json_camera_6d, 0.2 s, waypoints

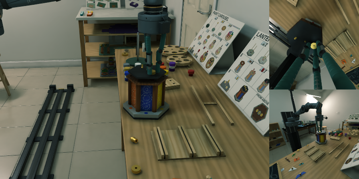R 63 -74 971, 1 90 44, 100 -4 5, 24. Base. Camera 1360, 0 -90 -43
{"arm": {"position": [0.063, -0.074, 0.971], "rotation": [-0.058, -0.436, 0.898, 0.998, -0.036, 0.047], "gripper": 0.024}, "base": [0.000, 0.000, 0.000]}

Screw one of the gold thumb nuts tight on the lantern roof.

{"arm": {"position": [0.063, -0.070, 0.974], "rotation": [0.177, -0.436, 0.882, 0.984, 0.073, -0.161], "gripper": 0.012}, "base": [0.000, 0.000, 0.000]}
